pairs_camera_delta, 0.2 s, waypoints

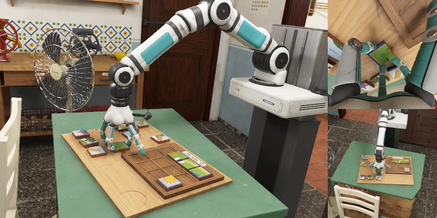R -159 125 1060, -8 95 32, -86 10 -51, 55, tips 0 -36 146, 112 -36 129, 20 29 147, -21 29 147, -112 -36 129. Base. Camera 500, 8 -94 -32

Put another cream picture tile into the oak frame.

position x=+0 y=-1 z=+0 grip=-15 thumb thumb_x=+0 thumb_y=+13 thumb_z=-6 index index_x=+0 index_y=+0 index_z=+0 middle middle_x=-4 middle_y=-9 middle_z=-3 ring ring_x=+4 ring_y=-9 ring_z=-4 little little_x=+0 little_y=+0 little_z=+0 | base forward=+0 left=+0 turn_left=+0.0
